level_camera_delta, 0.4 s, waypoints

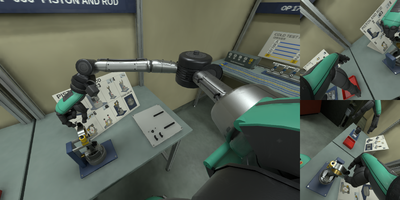R -271 348 269, 1 100 0, -83 1 -55, 10, tips 15 29 124, 15 65 126, 6 43 74, -10 40 66, -21 39 59. L -436 271 91, 0 100 0, 54 0 -84, 96, tips 15 12 123, 21 -106 124, 4 -106 125, -13 -107 122, -28 -104 102. Base. Camera 583, 1 65 76, 100 -2 0

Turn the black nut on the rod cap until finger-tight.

R500501500500500500490t500507500i501491500m500500500r500500500l501500499 L500500500
